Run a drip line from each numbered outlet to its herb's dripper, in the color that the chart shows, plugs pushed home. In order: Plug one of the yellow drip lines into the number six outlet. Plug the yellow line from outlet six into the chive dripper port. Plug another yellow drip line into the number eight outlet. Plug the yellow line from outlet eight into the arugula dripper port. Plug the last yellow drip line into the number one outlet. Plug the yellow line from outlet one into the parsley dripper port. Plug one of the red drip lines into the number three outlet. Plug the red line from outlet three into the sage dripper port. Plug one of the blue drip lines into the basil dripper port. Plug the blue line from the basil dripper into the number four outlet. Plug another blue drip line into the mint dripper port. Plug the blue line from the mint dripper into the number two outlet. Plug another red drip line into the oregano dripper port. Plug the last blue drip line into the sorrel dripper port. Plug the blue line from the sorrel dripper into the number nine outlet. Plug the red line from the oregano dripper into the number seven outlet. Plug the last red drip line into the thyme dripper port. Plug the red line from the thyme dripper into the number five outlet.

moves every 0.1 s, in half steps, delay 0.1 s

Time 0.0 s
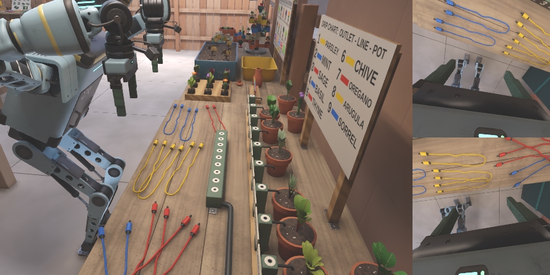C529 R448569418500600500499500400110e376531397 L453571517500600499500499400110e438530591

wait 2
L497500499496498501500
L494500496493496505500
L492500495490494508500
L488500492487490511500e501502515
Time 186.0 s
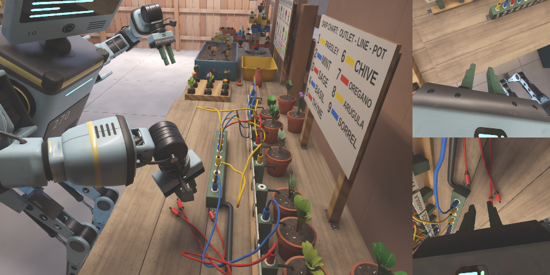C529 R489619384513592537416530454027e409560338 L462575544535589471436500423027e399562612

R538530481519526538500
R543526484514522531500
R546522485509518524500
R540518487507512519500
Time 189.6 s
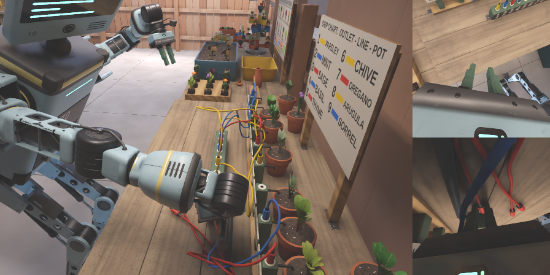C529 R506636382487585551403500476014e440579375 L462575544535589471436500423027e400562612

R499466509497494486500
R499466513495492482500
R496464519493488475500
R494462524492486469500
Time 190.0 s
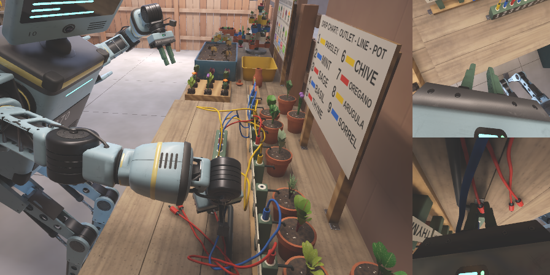C529 R506630385494587548405509471014e433571362 L462575544535589471436500423027e400562612

R493458533490482463500
R492452541485478456500
R490448542480474452500
R489448543477474451500
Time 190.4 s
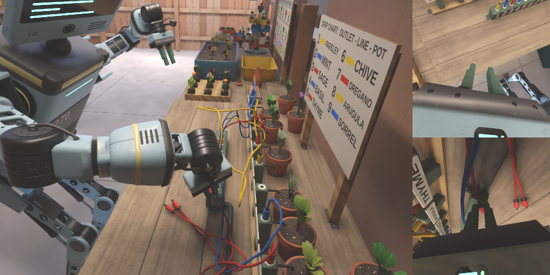C529 R504620392513590541416532457014e423563350 L462575544535589471436500423027e400562612

R489448543474474454500e469458480
R489448543472476455500e477454490
R489448543468476456500
R489448543465478460500
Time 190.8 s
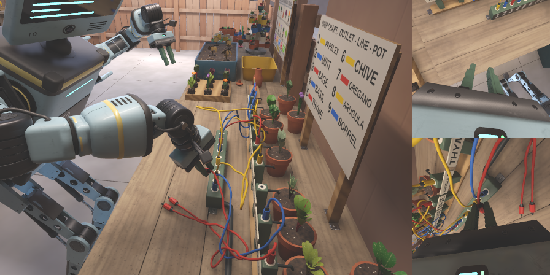C529 R502609401540588528441547435014e416554345 L462575544535589471436500423027e400562612

R489454543462480461500
R489458545460480462500
R489478545458480463500
R489500543454482464500
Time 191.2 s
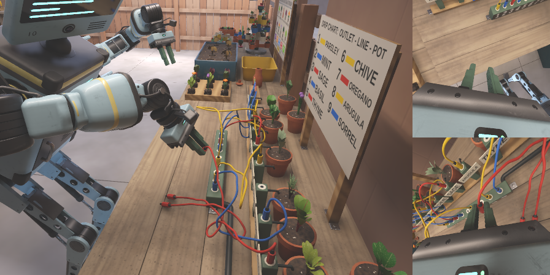C529 R499599411562578512467539414014e415546347 L462575544535589471436500423027e400562612

R493522539453486467500e541492546
R498540539454488470500e550502554
R512550532463490476500e552520553
R531556520474492482500e546528547
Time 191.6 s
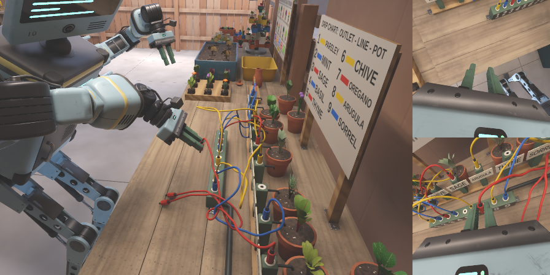C529 R497603419579562496485512402014e424545356 L462575544535589471436500423027e400562612

R546554508486496490500
R551548500494498496500
R544534496
R526522496
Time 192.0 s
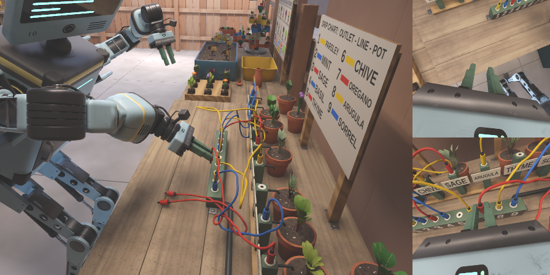C529 R506615422584554491489500401014e432552364 L462575544535589471436500423027e400562612

R512510498
R504504500
hold
hold
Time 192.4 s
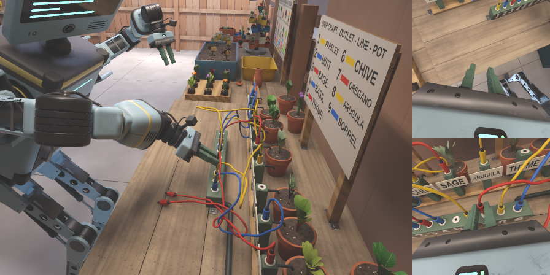C529 R510618421584553491489501401014e433554365 L462575544535589471436500423027e400562612

hold
hold
hold
R499506498499500498500
R499512496
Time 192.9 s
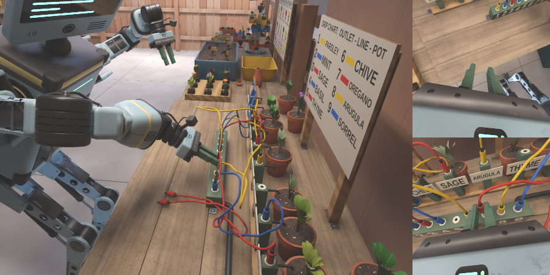C529 R510618421584553491489501401014e433554365 L462575544535589471436500423027e400562612

R499516496499500496500e503508503
R499516498e504506505
R498514501
R500510500
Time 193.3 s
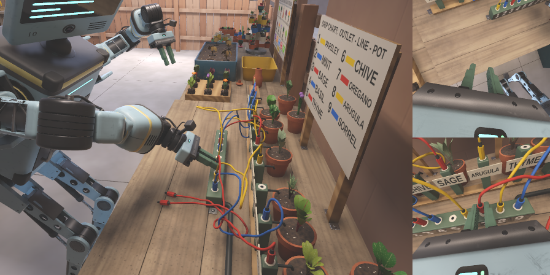C529 R510621421585551491489500401014e434556365 L462575544535589471436500423027e400563612

R500508500
hold
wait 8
R500510500
R500516500
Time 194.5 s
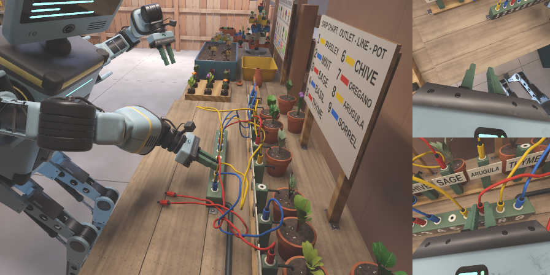C529 R510622421585551491489500401014e434557365 L461575544535589471436500423027e400562612

R502526499
R502530499
R504534499
R504530499
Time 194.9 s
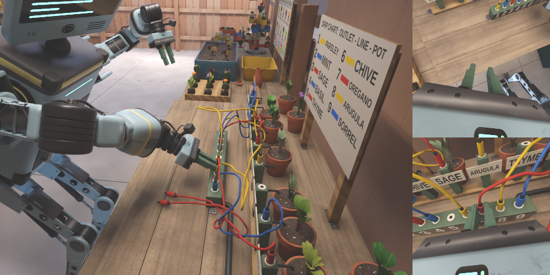C529 R510624421586550491489500401014e434559365 L461575544535589471436500423027e400562612

R504530499
R504528499
R502522499
R500512500e501492504
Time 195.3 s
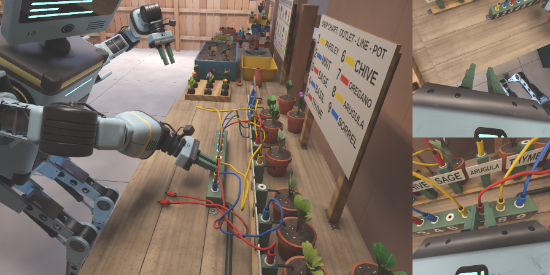C529 R510624421587549491489500401014e434560365 L461575544535589471436500423027e400562612

R500504500
R498496501
R498494501
hold
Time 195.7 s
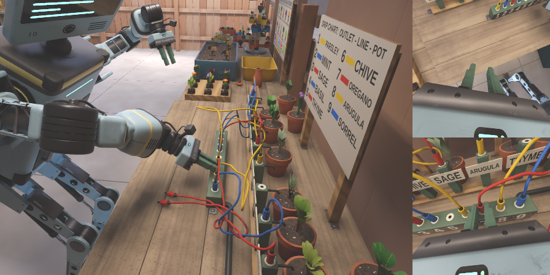C529 R510624421585551491489500401014e434559365 L462575544535589471436500423027e400563612

hold
R498494501500500500510
hold
hold
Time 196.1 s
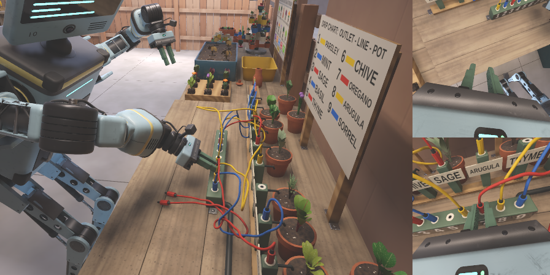C529 R510624421585552491489500401014e434558365 L462575544535589471436500423027e400562612

hold
R496498500
R487494501
R475482503
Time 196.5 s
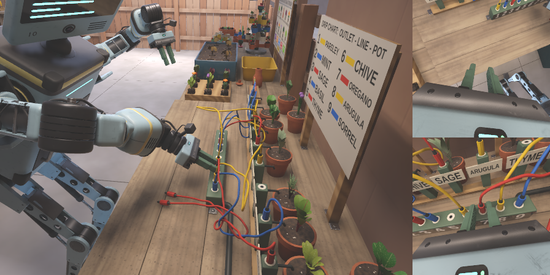C529 R510623421585552491489500401024e434558365 L462575544535589471436500423027e400562612

R463466504e488472490
R456454502501500502500e482460486
R450448498503500507500
R453456490505502518500
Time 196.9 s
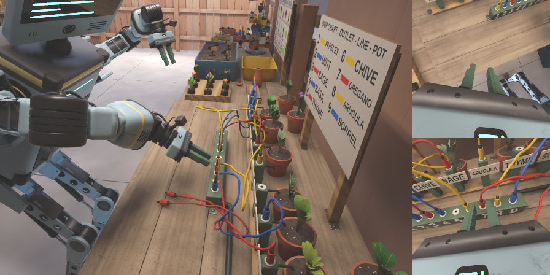C529 R502616421585552491489500401024e431552363 L462575544535589471436500423027e400562612

R462470480509504529500
R470490471511504541500
R473510463514502548500e464478469
R474522459516504552500
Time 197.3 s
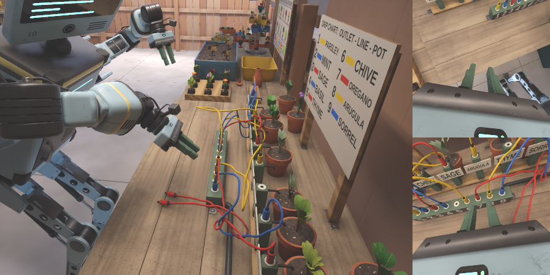C529 R493609417572569493487504401024e424545356 L462575544535589471436500423027e400562612

R475524456514506554500
R474526459515506556503
R472526459515506556500
R472526459513506557500
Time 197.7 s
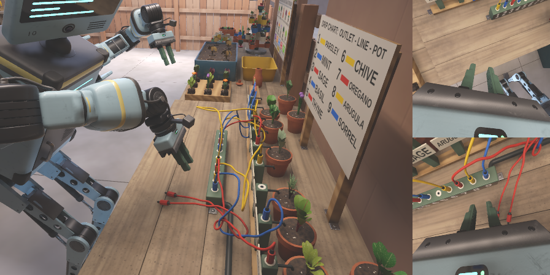C529 R487614408539592501481509402024e419545350 L462575544535589471436500423027e400562612

R472524461511506558500
R472526461509506557500e524520517
R473528463509506557500
R476528466507508553500
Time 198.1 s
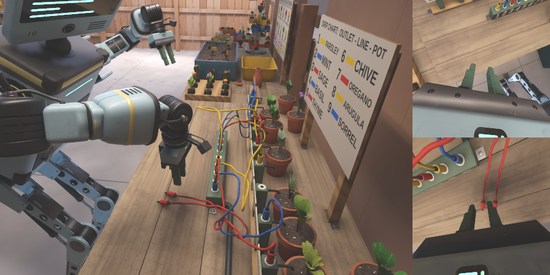C529 R481620399497600509472508404027e421550351 L462575544535589471436500423027e400562612

R481526473504506545500
R484522480503504535500
R489514487503502525500
R495508493501502513500
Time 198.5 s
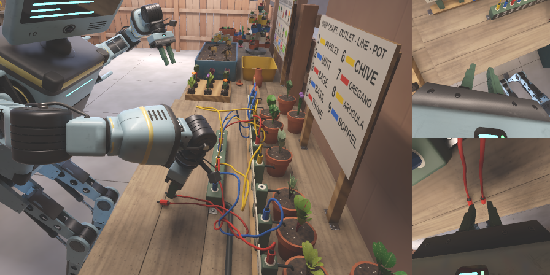C529 R477625393464592515466502406027e428557356 L462575544535589471436500423027e400562612

hold
hold
R500500500500500500500
hold
R496506501500502500500
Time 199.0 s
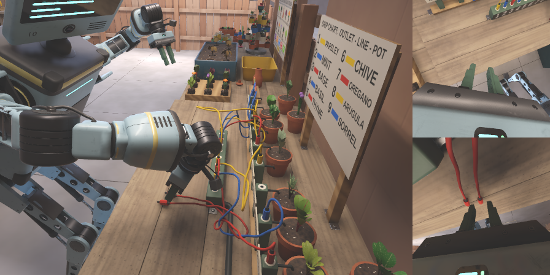C529 R476626392459590516465500406027e429559358 L462575544535589471436500423027e400562612

R489512504501504502500
R481522507501508502500
R476534511501510502500e491506486
R478536510501510502500
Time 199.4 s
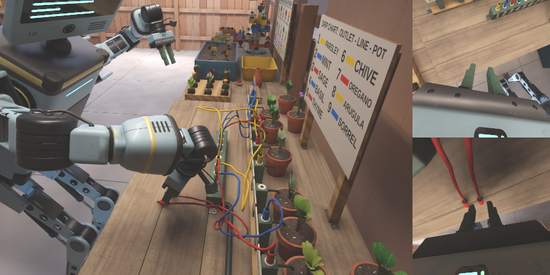C529 R473630393459589518461500408027e428560356 L462575544535589471436500423027e400562612

R488532507501506502500
R494526502
R498516501
R500508500
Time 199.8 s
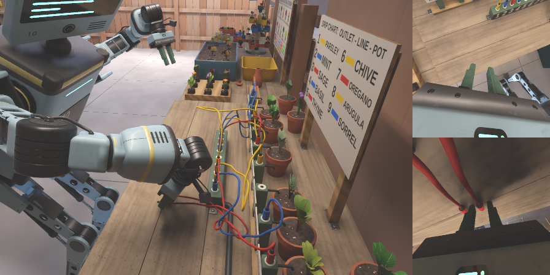C529 R471636395458589519458500409027e427562355 L462575544535589471436500423027e400562612

hold
hold
R501500502500500500473
hold
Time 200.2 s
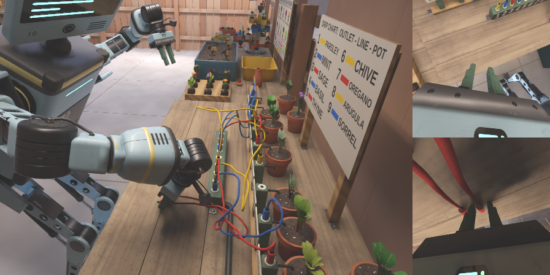C529 R471637395458589519458500409027e428563355 L462575544535589471436500423027e400562612

R500500500
hold
hold
hold
R500490500
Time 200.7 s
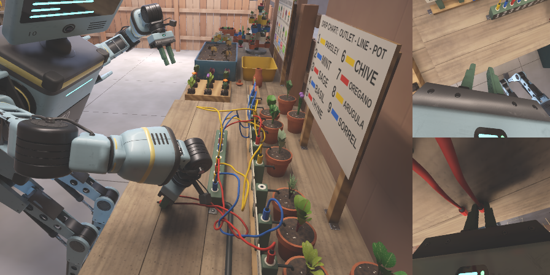C529 R471637395458589519458500409014e428563355 L462575544535589471436500423027e400562612

R502476499499500498500
R508458499498498488500
R516442496498496477500
R528430494495494465500e468448478
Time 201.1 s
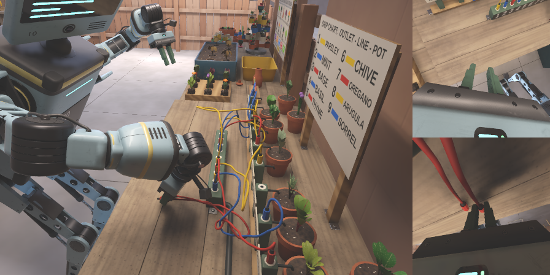C529 R472632395462591518458501409014e426560354 L462575544535589471436500423027e400562612

R536426493493490453500e460444475
R542424492492488445500e454452470
R544422492489488442500e453458471
R544422492487488443500e457462478
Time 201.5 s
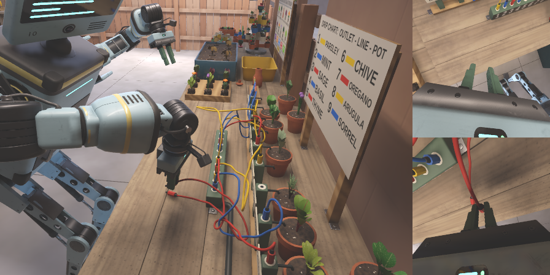C529 R479616393493599512467509406014e418549348 L462575544535589471436500423027e400562612

R544420492485488444500e460472479
R545420489482490443500e465492477
R546422491482490443500e471498479
R548428490482490447500e481506484
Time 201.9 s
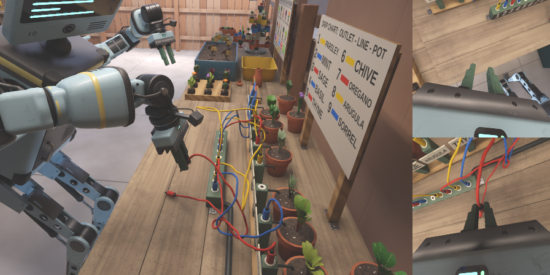C529 R489598391535593502480510403014e409544343 L462575544535589471436500423027e400562612

R552434491481492451500e492510490
R565460490483494461500e507508502
R580488491487496473500e528508517
R597518491494498485500e546512530
